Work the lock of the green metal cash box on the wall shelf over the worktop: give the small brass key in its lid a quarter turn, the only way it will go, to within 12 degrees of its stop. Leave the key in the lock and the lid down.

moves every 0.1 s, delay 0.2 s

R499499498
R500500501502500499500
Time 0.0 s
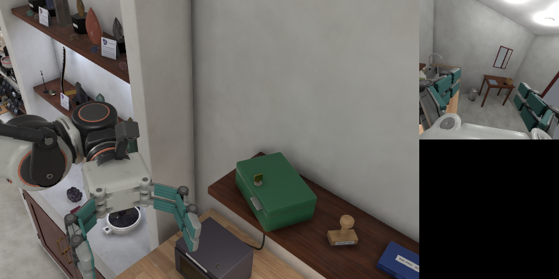C537 R479605329541508409409492459120e371543324

R501502506506500499500
R503505511511500498500
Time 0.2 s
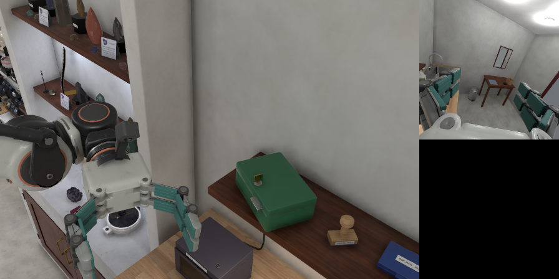C537 R480605329541509409409492459120e371543324

R504506514514499497500
R505507516516499497500
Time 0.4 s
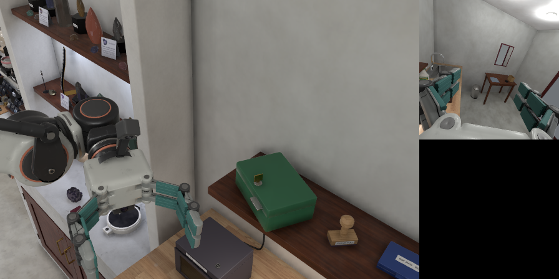C537 R480606331541513410409496458120e371543324

R505508516517500498500
R506508517518500498500
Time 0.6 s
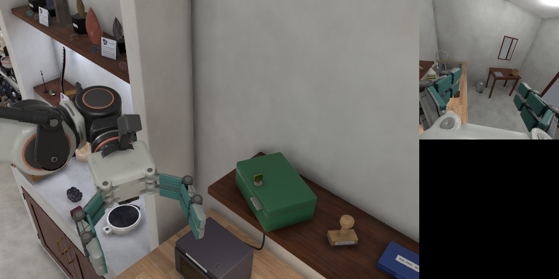C537 R481607334542522412410503458120e371542324

R507508518519500498500
R506508518519501498500
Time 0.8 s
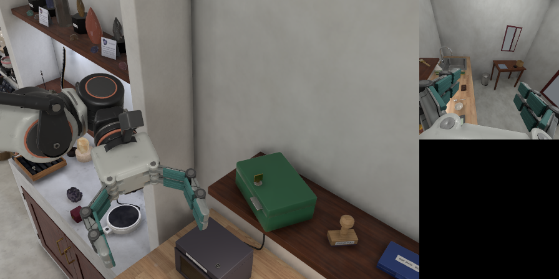C537 R483609338542533415409510459120e370542323

R506508517518501498500
R506508517518501499500
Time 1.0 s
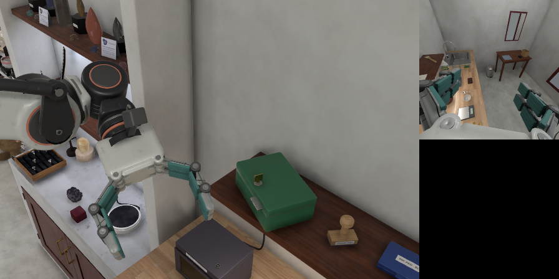C537 R485612343542544421410517461120e370542323

R506508517519501499495
R506508517519502499500
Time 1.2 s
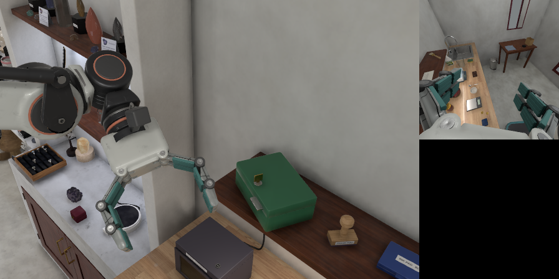C537 R487614348542556429409525466120e369542323

R505508518519502499491
R506508518518502500500
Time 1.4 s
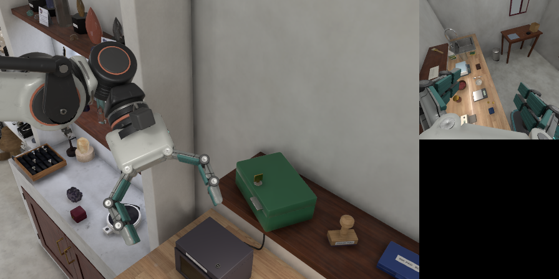C537 R488616351542563435409529470120e369542323

R506507518518502500496
R506508518518503500500
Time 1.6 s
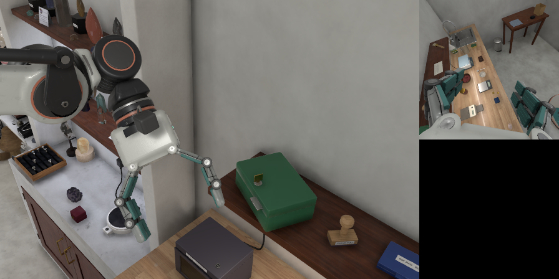C537 R489618356541571443409534476111e369542322

R506508518518503500494
R507508519519503501500
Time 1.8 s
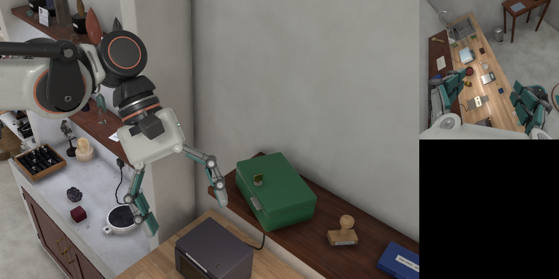C537 R491620360540578452408536483106e369542323

R507508520519504501494
R507508520518505501500
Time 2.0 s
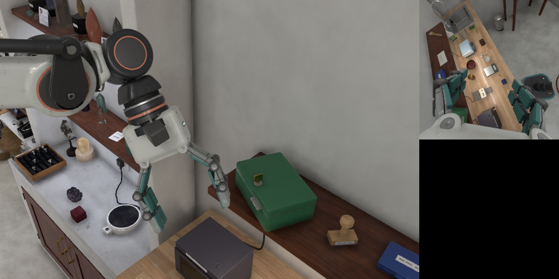C537 R492622365539584462408538491099e369542323

R508509521518505502492
R508509522518505502500
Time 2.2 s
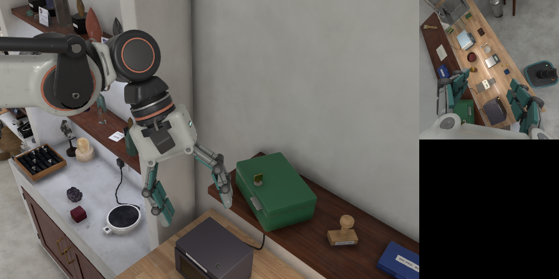C537 R495624371536590476407538502093e371543324

R508509522517505502491
R509510523517506502500
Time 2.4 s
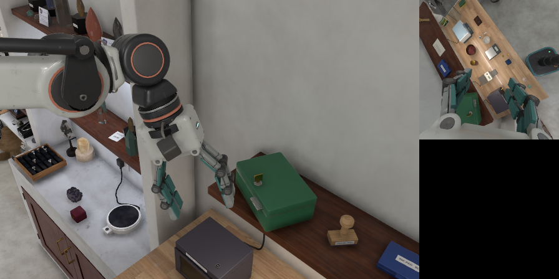C537 R496626375534593484407536509084e372543324

R510511525517506502489
R511511527517507503500
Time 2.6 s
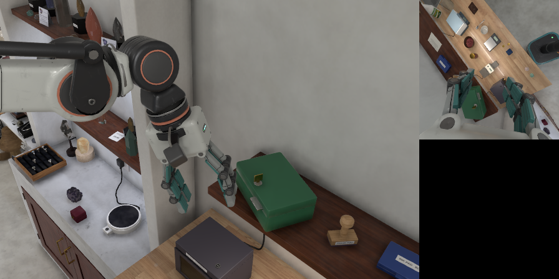C537 R498628380533594495407533517075e374543325

R512512529516509504486
R514514532514511504500
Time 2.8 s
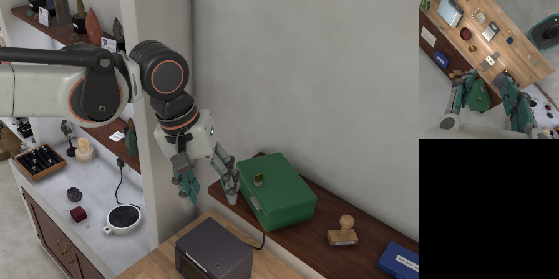C537 R502632388530595508408527528064e379543328

R516516536512512503487
R518517539509513503500
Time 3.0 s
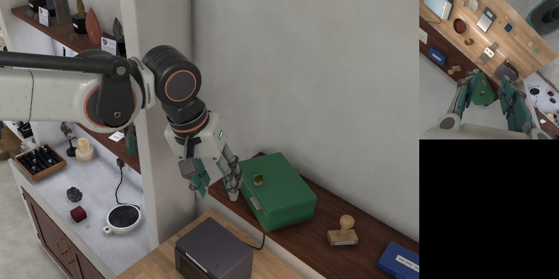C537 R504634393529595514409522536050e381543329

R519518540507515504494
R519518539504516505500
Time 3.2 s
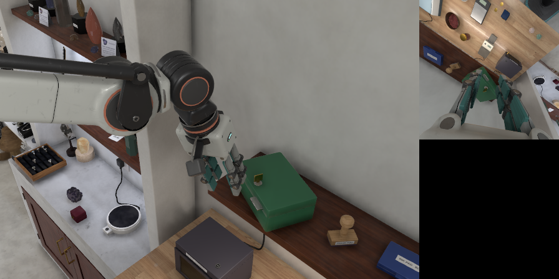C537 R509639404528594519414515549040e391546335

R520517538502515506500
R520516535500515508500
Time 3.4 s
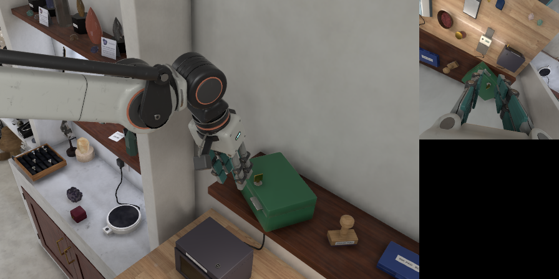C537 R514644413527595519420510560034e398548341

R520515532499515509500
R519514529499515508500
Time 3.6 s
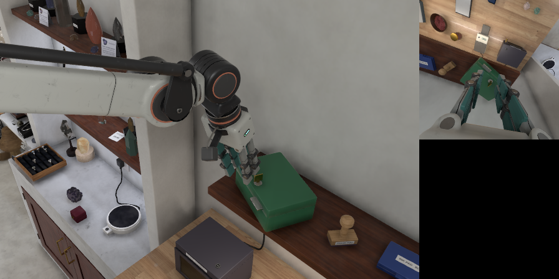C537 R519647421523596516427506569034e407553347

R518513526499513507500
R515510520499511505500
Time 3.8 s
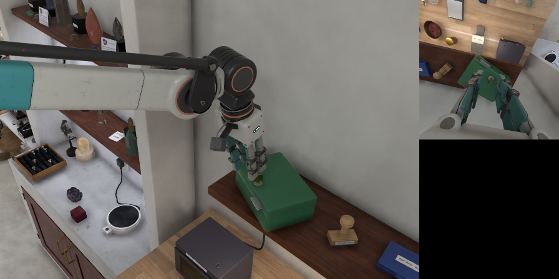C537 R524651428518598513436502577034e415559354

R512507515500509503500
R506503508501505501500
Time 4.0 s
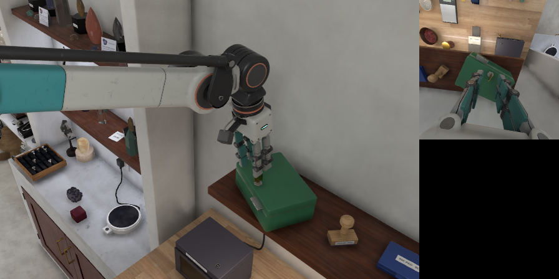C537 R527653432515598511441500581034e418561357

R502500502501502500500
hold
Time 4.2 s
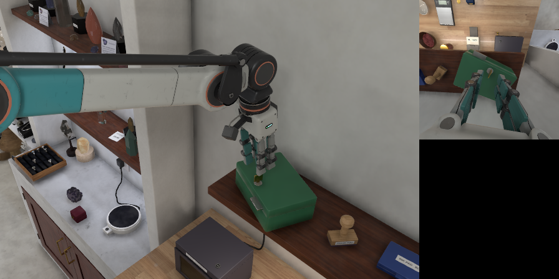C537 R529655435514599509446499584034e422566360

hold
hold
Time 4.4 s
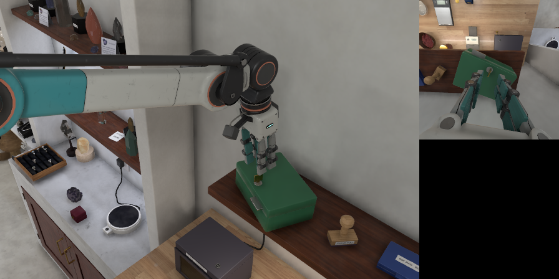C537 R529655436514599510447499585034e423566361

hold
R500498498
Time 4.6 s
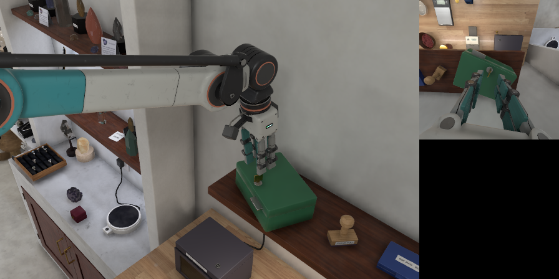C537 R529655436514599510447499585034e423566361

R499497497
R499497496
